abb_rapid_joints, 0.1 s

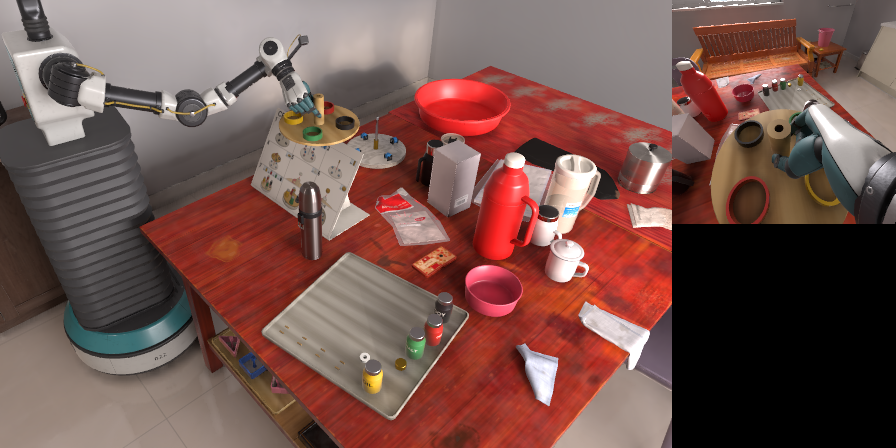R joints 65 14 54 -40 -94 110, 635 -508 369, 52 -30 -80, -50 -87 0, 13, tips 15 27 124, 15 66 125, 7 44 63, -10 43 56, -22 42 51. Torso joints 341. Base. Camera -128 -1737 1124, 43 64 -64, 83 -56 0
MoveAbsJ [64.6,14.1,53.9,-40.1,-94.0,109.9], vmax, fine, tool0;
g_MoveTo 12.8;
Set_thumb [15.1,27.4,124.0];
Set_index [14.7,65.9,125.4];
Set_middle [6.9,44.5,62.5];
Set_ring [-9.9,43.1,56.1];
Set_little [-21.8,41.8,51.1];
Set_torso [341.1];
Set_base [0.0,0.0,0.0];

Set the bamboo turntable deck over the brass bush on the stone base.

MoveAbsJ [64.6,14.1,54.1,-40.0,-94.2,109.8], vmax, fine, tool0;
g_MoveTo 0.0;
Set_thumb [17.6,51.5,116.0];
Set_index [19.3,40.2,115.6];
Set_middle [6.9,44.5,62.4];
Set_ring [-10.1,43.0,55.9];
Set_little [-21.1,41.0,51.8];
Set_base [42.1,19.5,-0.1];
